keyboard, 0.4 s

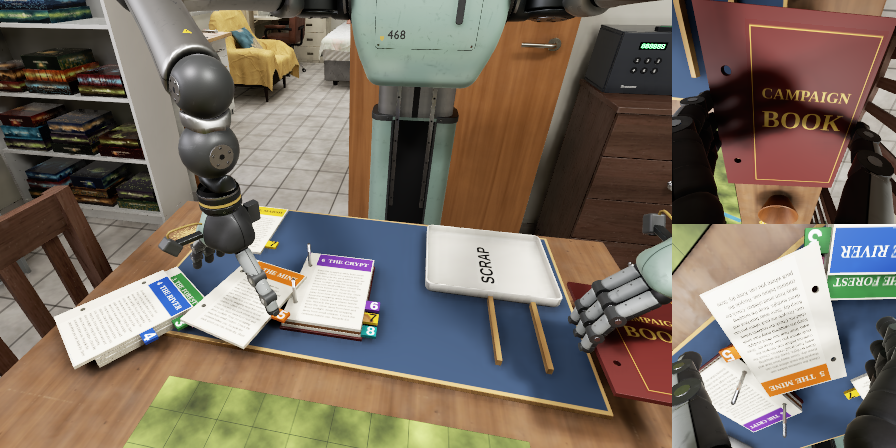R -163 430 495, 2 100 1, -71 1 70, 126, tips 0 -92 134, 23 91 136, 0 90 136, -23 91 135. L 381 386 337, -4 100 1, 98 4 -21, 126, tips 0 78 144, 23 -72 146, 0 -72 146, -23 -72 146. Base. Camera 506, 0 54 84, 100 1 0

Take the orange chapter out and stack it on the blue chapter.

R> d1 f9 w1 thumb 0 6 4 index 0 -5 4 middle 0 -4 4 ring 0 -3 3 L> x9
